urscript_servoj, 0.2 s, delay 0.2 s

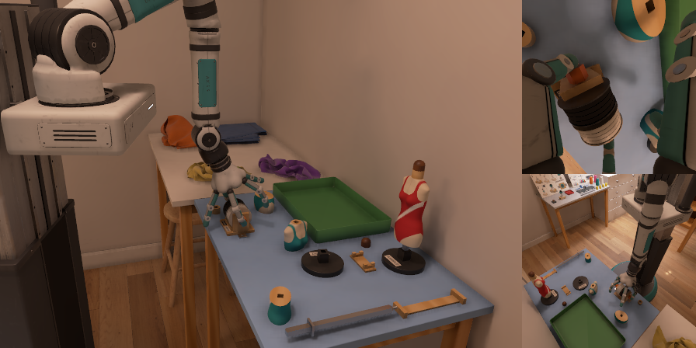R joints -53 59 121 35 -26 73, 380 317 65, 41 12 -91, 54 -83 13, 130, tips 0 -73 147, 111 -36 130, 43 59 146, -43 59 147, -113 -37 129. Torso joints 833. Base. Camera 370 -829 615, 5 93 -36, 100 -4 2
servoj([-0.9192, 1.0327, 2.1196, 0.6165, -0.4485, 1.2690])
rq_move(45)
set_thumb([0.000, -0.073, 0.147])
set_index([0.111, -0.036, 0.130])
set_middle([0.043, 0.059, 0.146])
set_ring([-0.043, 0.059, 0.147])
set_little([-0.113, -0.037, 0.129])
set_torso([0.833])
set_base([0.000, 0.000, 0.0000])

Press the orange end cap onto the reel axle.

servoj([-0.9489, 0.9174, 2.2224, 0.6561, -0.4387, 1.2583])
rq_move(15)
set_thumb([0.000, -0.084, 0.148])
set_index([0.114, -0.037, 0.129])
set_middle([0.050, 0.069, 0.147])
set_ring([-0.051, 0.067, 0.148])
